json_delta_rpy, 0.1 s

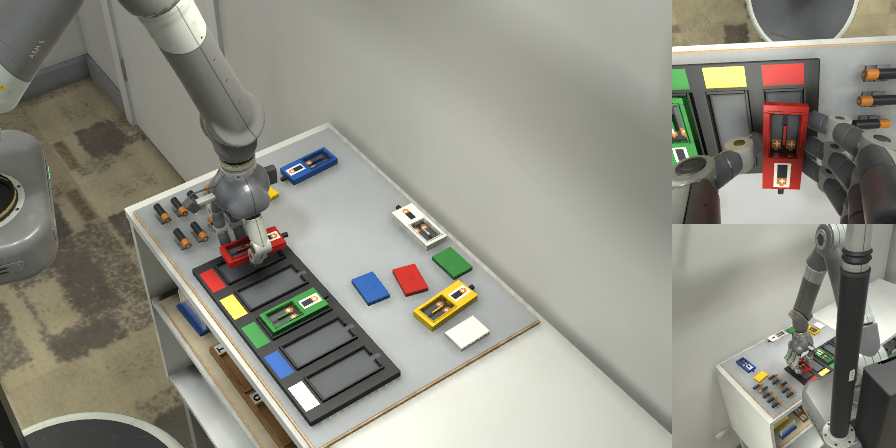R 466 22 75, 0 0 -100, -20 98 0, 44, tips 0 -34 175, 30 33 178, 0 33 178, -30 32 178. Base. Camera 299 -1163 1248, 19 70 -69, 96 -29 -2

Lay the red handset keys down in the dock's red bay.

{"arm": {"position": {"x": -2.1, "y": -0.2, "z": -3.9}, "rotation": {"roll": 0.1, "pitch": 0.2, "yaw": 1.5}, "grip": 0.19}}
